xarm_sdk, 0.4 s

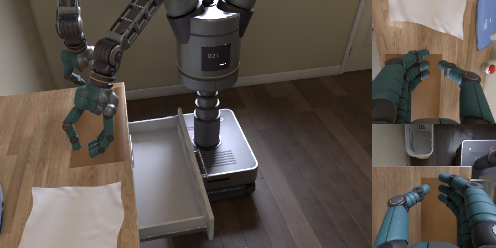R 261 -637 992, -39 -1 -92, -1 100 -1, 25, tips 0 -28 232, 37 26 234, 0 26 234, -37 26 234. L 697 -633 987, 29 -38 -88, 0 -92 40, 27, tips 0 29 232, 37 -27 235, 0 -26 234, -37 -26 235. Camera 1678 -430 1831, -76 13 -63, 19 98 -2
right.set_servo_cartesian([261.4, -637.3, 992.4, -179.4, -22.7, -179.8])
right.set_gripper_position(107)
right.move_thumb(0.0, -28.3, 231.9)
right.move_index(36.8, 25.5, 234.2)
right.move_middle(0.0, 25.5, 234.1)
right.move_ring(-36.8, 25.8, 234.3)
left.set_servo_cartesian([697.0, -632.9, 986.6, 155.5, -15.4, 6.8])
left.set_gripper_position(114)
left.move_thumb(0.0, 28.9, 231.7)
left.move_index(36.8, -26.5, 234.7)
left.move_middle(0.0, -26.4, 234.1)
left.move_ring(-36.8, -26.3, 234.6)

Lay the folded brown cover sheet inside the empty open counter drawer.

right.set_servo_cartesian([261.8, -642.9, 1000.3, -173.0, -22.2, -182.4])
right.set_gripper_position(251)
right.move_thumb(0.0, -45.5, 231.9)
right.move_index(36.9, 42.8, 234.3)
right.move_middle(0.0, 42.7, 234.1)
right.move_ring(-36.9, 42.1, 234.4)
left.set_servo_cartesian([697.4, -638.5, 995.2, 151.9, -14.9, 7.8])
left.set_gripper_position(249)
left.move_thumb(0.0, 45.2, 231.7)
left.move_index(36.9, -42.8, 234.6)
left.move_middle(0.0, -42.4, 234.1)
left.move_ring(-36.9, -42.7, 234.6)
